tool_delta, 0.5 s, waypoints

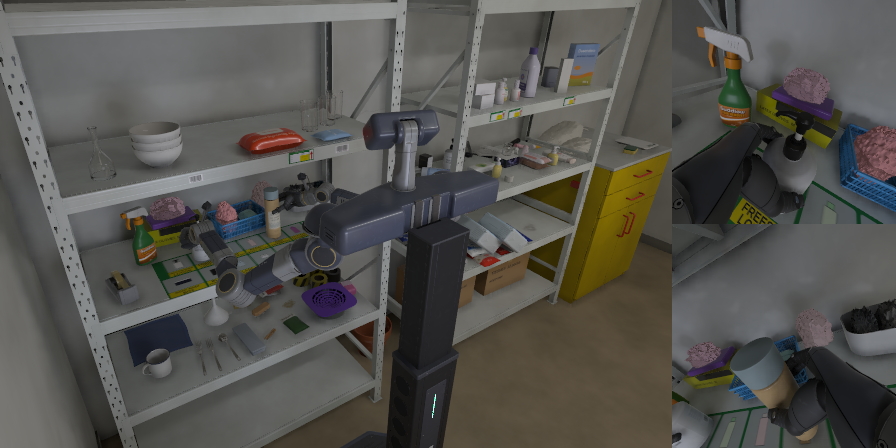R -253 814 1670, -82 50 -27, -31 0 95, 46, tips 15 18 124, 23 79 125, 6 79 125, -10 43 56, -22 42 51. L -512 863 1504, 17 68 71, 98 -1 -21, 69, tips 15 -5 124, 24 -88 125, 6 -90 126, -10 -43 56, -22 -42 51. Base. Camera 942, 0 47 88, 100 0 0

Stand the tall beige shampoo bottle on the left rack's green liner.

R497501501500500500485t507546481i498476495m499477493r500499500l500500500 L498499501500500499485t504450487i497525497m499526496r500500500l500500500 B500500500
